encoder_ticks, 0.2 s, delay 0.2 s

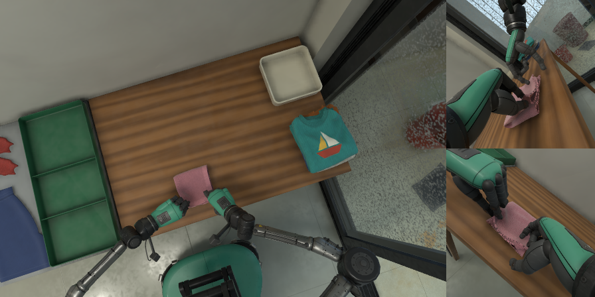R joints 72 72 -84 128 40 -43 62, 467 -149 35, 4 22 -97, 96 25 10, 32, tips 15 15 124, 15 79 125, 6 44 74, -10 40 66, -21 39 60. L joints 70 43 -84 103 110 -17 -63, 490 -58 47, 29 -48 -83, -4 86 -51, 0, tips 16 -36 125, 16 -53 126, 7 -45 63, -10 -43 56, -22 -42 51. Torso joints 203. Base. Camera 465 -191 1164, 16 -5 -99, -32 -95 0
2865,2862,1092,3503,2502,1557,2756,32,15,15,124,15,79,125,6,44,74,-10,40,66,-21,39,60,2842,2533,1094,3221,3300,1856,1335,0,16,-36,125,16,-53,126,7,-45,63,-10,-43,56,-22,-42,51,203,0,0,2048

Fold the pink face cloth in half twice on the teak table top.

2878,2872,1103,3520,2528,1542,2746,32,15,14,124,15,79,125,6,43,74,-10,40,66,-21,39,60,2846,2538,1110,3234,3302,1859,1342,0,15,-50,121,18,-40,121,7,-45,63,-10,-43,56,-22,-42,51,203,0,0,2048
